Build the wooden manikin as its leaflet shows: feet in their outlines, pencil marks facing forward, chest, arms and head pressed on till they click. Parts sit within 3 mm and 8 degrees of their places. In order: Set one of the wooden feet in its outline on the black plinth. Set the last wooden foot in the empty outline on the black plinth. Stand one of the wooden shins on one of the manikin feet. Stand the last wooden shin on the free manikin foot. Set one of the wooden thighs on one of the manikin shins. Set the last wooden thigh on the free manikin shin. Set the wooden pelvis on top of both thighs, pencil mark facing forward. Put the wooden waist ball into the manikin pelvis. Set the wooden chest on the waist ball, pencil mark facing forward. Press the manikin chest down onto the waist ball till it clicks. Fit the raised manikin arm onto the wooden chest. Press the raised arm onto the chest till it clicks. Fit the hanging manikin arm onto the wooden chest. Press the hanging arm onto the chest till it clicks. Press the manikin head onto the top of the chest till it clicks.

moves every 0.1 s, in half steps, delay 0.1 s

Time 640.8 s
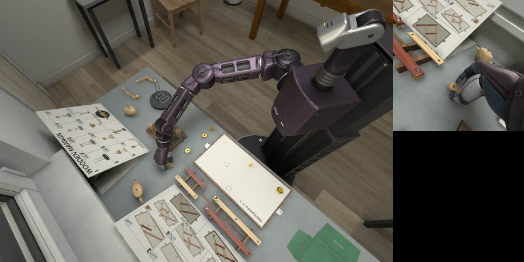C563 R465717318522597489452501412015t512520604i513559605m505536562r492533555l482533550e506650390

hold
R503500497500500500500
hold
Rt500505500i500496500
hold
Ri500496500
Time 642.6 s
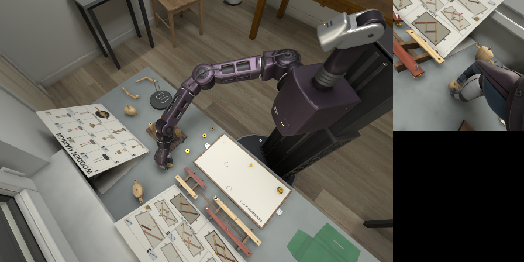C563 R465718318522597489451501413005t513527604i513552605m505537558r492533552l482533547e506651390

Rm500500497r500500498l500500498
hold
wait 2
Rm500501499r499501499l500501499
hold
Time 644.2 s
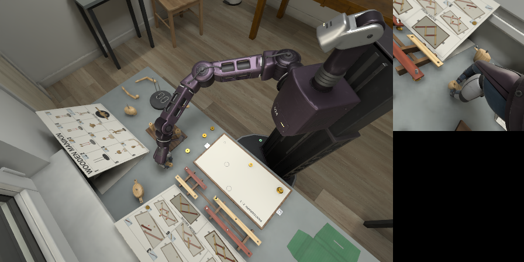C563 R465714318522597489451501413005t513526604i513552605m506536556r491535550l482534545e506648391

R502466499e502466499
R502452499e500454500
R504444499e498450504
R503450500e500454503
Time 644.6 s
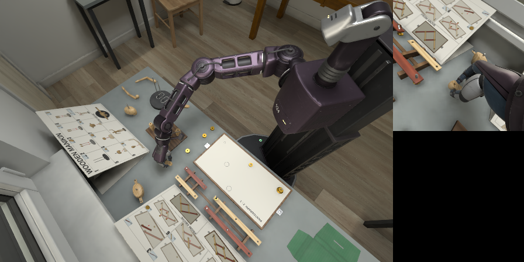C563 R465709318522597489451501413005t513526604i513552605m506536557r492535550l482534545e506642391

R502452499e501454502
R502452499e500454500
R503458497e500460500
R502462499e500464500
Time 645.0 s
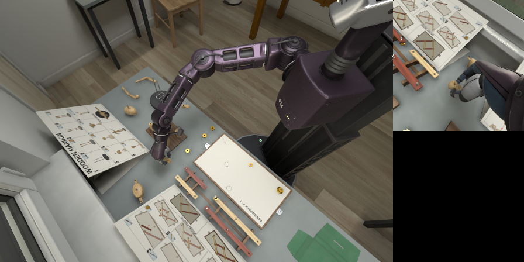C563 R465699318522597489451501413005t513526604i513552605m506536557r492535550l482534545e506633391

R502466499e500466497
R502474499e502472496
hold
hold
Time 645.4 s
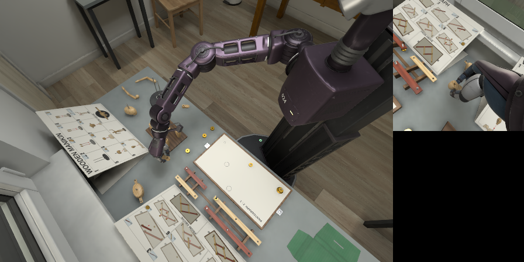C563 R465692318522597489451501413005t513526604i513552605m506536557r492535550l482534545e506625391

hold
hold
hold
R501492523500514500500t501505499l500500501
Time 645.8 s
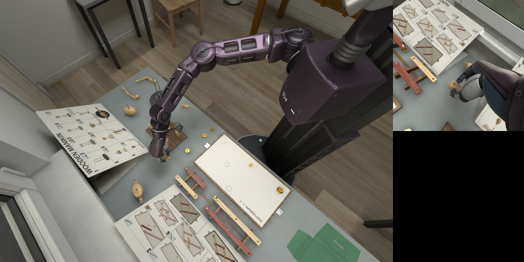C563 R465692318522597489451501413005t513526604i513552605m506536557r492535550l482534545e506626391

R497486547500526500500
R493478568501536502500
R493478573501540502500
R493478573501542502500t501506499i500494498
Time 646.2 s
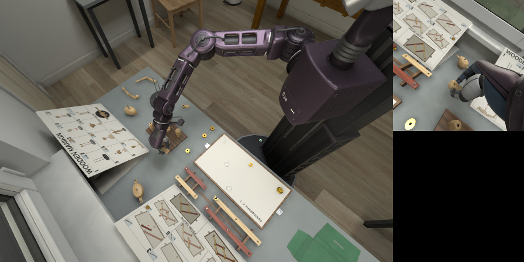C563 R464689328519597486436501423005t513526604i513552605m506536557r492535550l482534546e506619399

R494478572502542499500l500500499e508428535
R494476572502542499500m500501499e512444540
R494478572502542499500t501505499i501496499e517472556
R494478572502542499500t500505499m500500501e521500570
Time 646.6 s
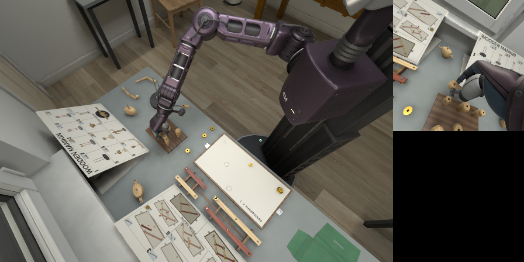C563 R462685342514597482417502444005t514526605i513551605m506537556r492535550l482533545e507606407

R493478573501542502500l501500501e526518579
R493476573501542502500e529522577
R491478572501542502500
R491478572503542500500
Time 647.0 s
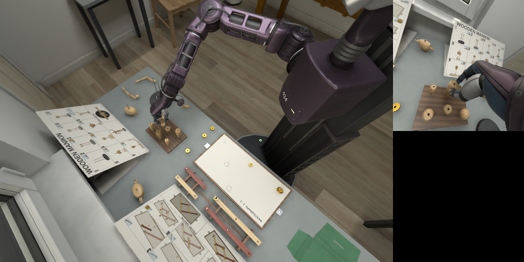C563 R460681357508597479405501470005t513526605i513552605m506537557r492535550l482533546e512607422

R491478572503542500500
R494478572503542500500
R494478572501542502500
R494478572501540502500e522488531
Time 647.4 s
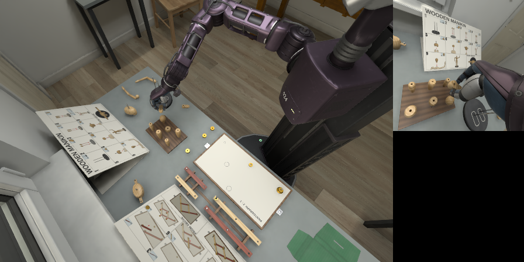C563 R458677372502598479400501499005t513526605i513552605m506537557r492535550l482533546e517608431

R491478572500540500500e520486525
R491478572502542499500e520490525
R493478570503542500500
R493478570503540500500
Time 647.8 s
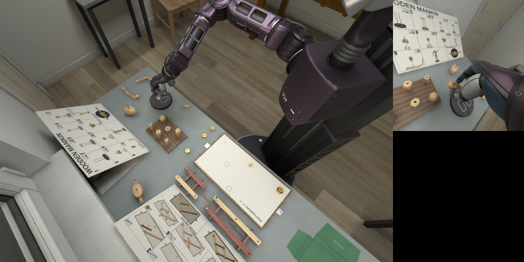C563 R455672388495598480405501531005t513526605i513552605m506537557r492535550l482533546e523606438

R493480568503538500500
R492480563503536500500
R494482556501534502500
R495482553501532502500
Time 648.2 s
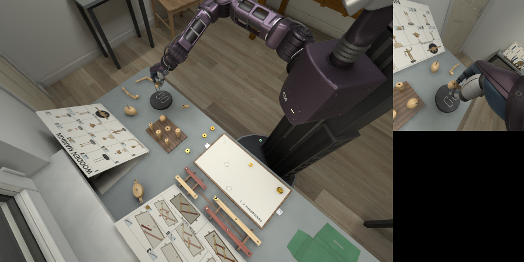C563 R454669400490598482414501551005t513526605i513552605m506537557r492535550l482533546e525605441

R495486551503530500500e509490508
R496502539503524500500
R499518524500516500500
R500520510
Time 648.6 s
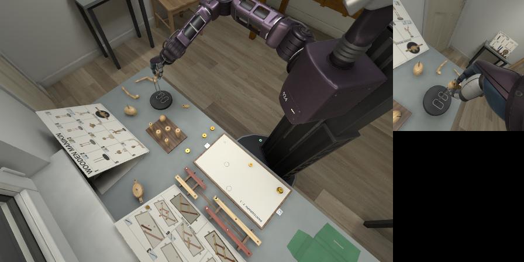C563 R453669410487598485425500567005t513526605i513552605m506537557r492535550l482533546e526605442

R501508502500502500500
R502500499
hold
hold
R502502499
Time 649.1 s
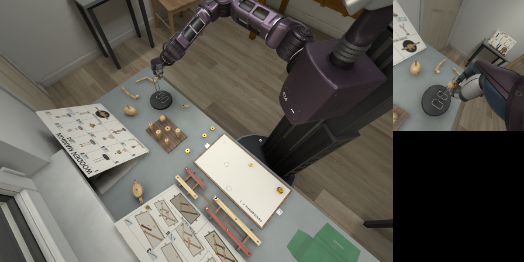C563 R452670410487598485426500567005t513526605i513552605m506537557r492535550l482533546e526606442

R502506499503502500500
R500510497504504499500
R500510497
R500508497
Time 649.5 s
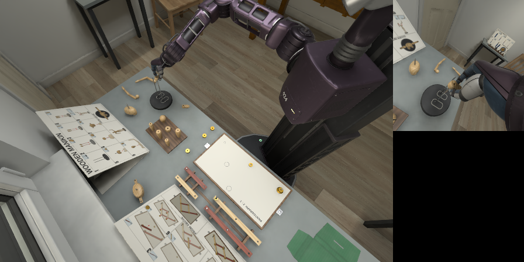C563 R452672410487598487427499569005t513526605i513552605m506537557r492535550l482533546e525606441

R503506500
R503506500
R502506499
R502506499
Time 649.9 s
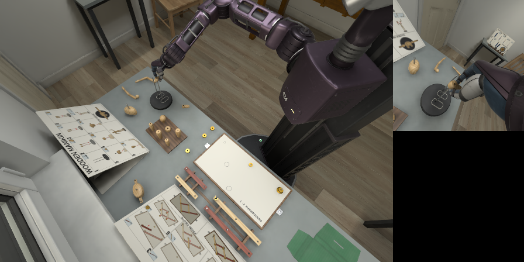C563 R452673410487598487427499569005t513526605i513552605m506537557r492535550l482533546e525607441

R503504497
R503502497
hold
hold
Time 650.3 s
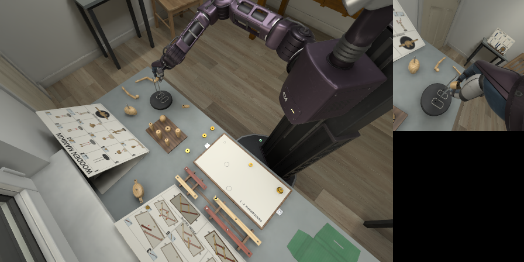C563 R452674410487598487427499569005t513526605i513552605m506537557r492535550l482533546e524607441

R500492497503500497500
R499488496508500494500
R498488494515500487500
R496494493525500483500
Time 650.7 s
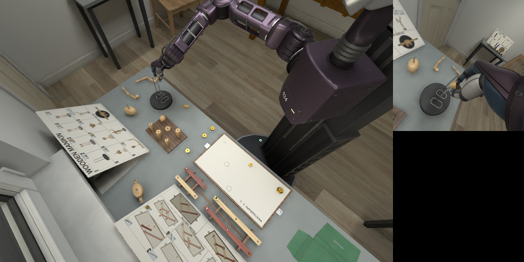C563 R452673410490599490427499569005t513526605i513552605m506537557r492535550l482533546e524607440

R495498491529500479500
R495500491529500479500
R496498493520500486500
hold
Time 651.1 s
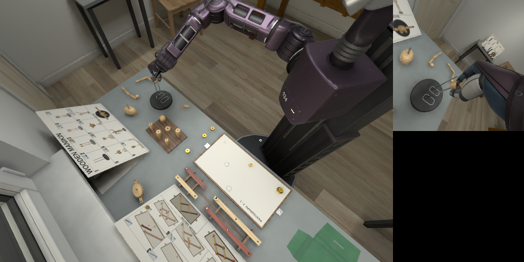C563 R451673409503600509427497568005t513526605i513552605m506537557r492535550l482533546e517605431

hold
hold
hold
R503500497
R504504499500498500500
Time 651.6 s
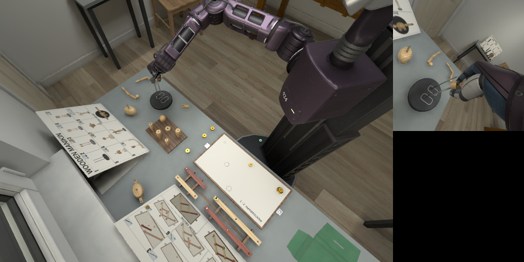C563 R451673409504599510427496568005t513526605i513552605m506537557r492535550l482533546e516605429

R504508499
R504510499
R503510497
Re500494497
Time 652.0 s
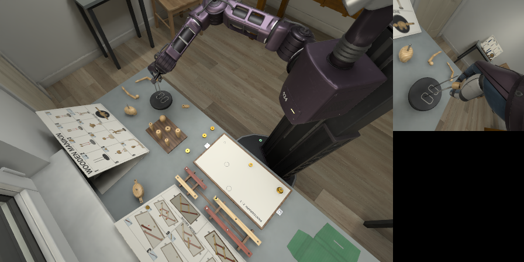C563 R452674409504599510426496567005t513526605i513552605m506537557r492535550l482533546e516606429

hold
Rt500502499i500498500
Rt499501500i499500501m500500505r500499505l500499504
Rt499502501i500499501
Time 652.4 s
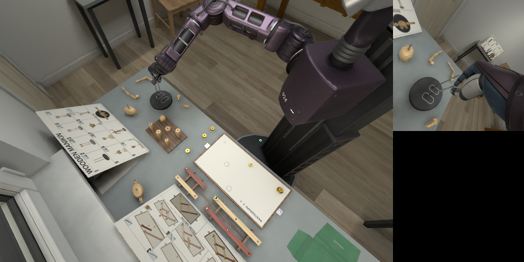C563 R452675409504599510426496567000t514531604i514547604m506537558r492535551l482533546e516605429

Ri500497501
Rt500503500i501496500
Rt500505500i501495500
Rt500505498i501495498
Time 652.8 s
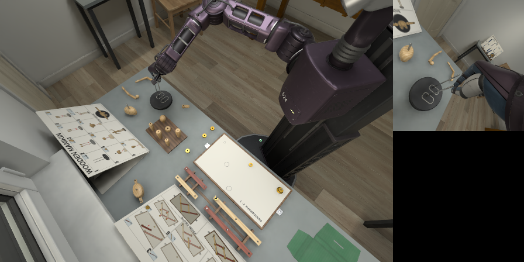C563 R452675409504599510426496567000t513533605i514545606m506537562r492534555l482532550e516605429

Rt500505498i500494498m500500497r500500498l500500498
hold
Rt501504499r500500498
Rm500500498r500500498l501501498
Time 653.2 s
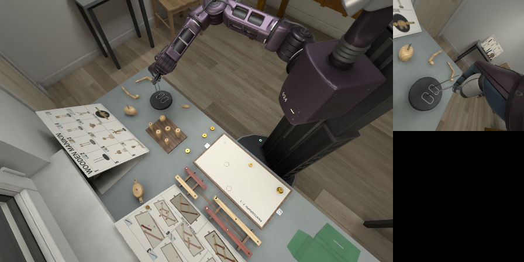C563 R452675409504599510426496567000t512536604i514544605m506537560r492534554l482532549e516605429

Rm500500498r500500498
Rr500501498
R502488499500498500500t501502500i500497499
R503468500499494498500t501495500i500504500m500500502r500500501l500500501
